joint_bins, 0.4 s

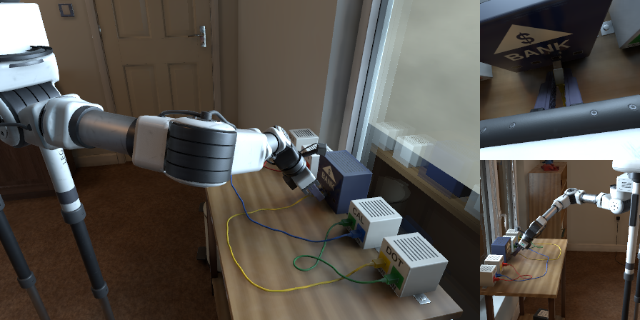R joints 19 91 -111 101 -133 55 -100, 802 294 38, 57 23 -79, 37 -93 -1, 14. Torso joints 626. Base. Camera 714 -460 538, -16 87 -47, 98 18 0

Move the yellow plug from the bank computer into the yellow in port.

130 136 138 146 134 143 133 0 125 128 128 128
